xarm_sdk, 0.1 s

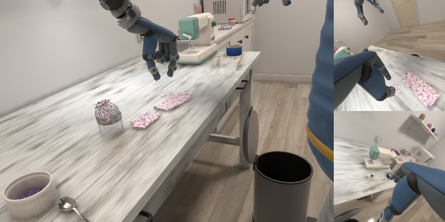R 793 -224 1051, 0 0 -100, 100 0 0, 154, tips 26 -17 196, 37 167 198, 7 168 200, -22 168 194. L 744 272 850, -1 0 -100, -29 96 0, 15, tips 27 -46 198, 28 -104 200, 11 -70 120, -19 -65 107. Camera -201 527 1113, 89 -24 -40, -30 -95 -10
right.set_servo_cartesian([793.4, -224.0, 1051.1, -179.9, 0.1, 90.0])
right.set_gripper_position(850)
right.move_thumb(26.4, -17.4, 196.4)
right.move_index(37.1, 167.1, 198.5)
right.move_middle(7.0, 167.9, 199.6)
right.move_ring(-22.1, 168.4, 193.7)
left.set_servo_cartesian([744.2, 272.2, 849.8, -180.0, -0.5, -163.2])
left.set_gripper_position(84)
left.move_thumb(26.5, -45.9, 197.5)
left.move_index(28.3, -103.7, 199.7)
left.move_middle(11.0, -70.2, 119.8)
left.move_ring(-18.5, -65.0, 106.8)

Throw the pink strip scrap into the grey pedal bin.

right.set_servo_cartesian([793.5, -224.0, 1050.9, -179.9, 0.1, 90.0])
right.move_thumb(26.3, -17.3, 196.4)
left.set_servo_cartesian([741.0, 271.7, 798.5, -179.8, -0.2, -163.1])
left.set_gripper_position(86)
left.move_index(27.9, -104.2, 199.5)
left.move_middle(10.9, -70.3, 120.0)
left.move_ring(-18.5, -65.0, 106.9)
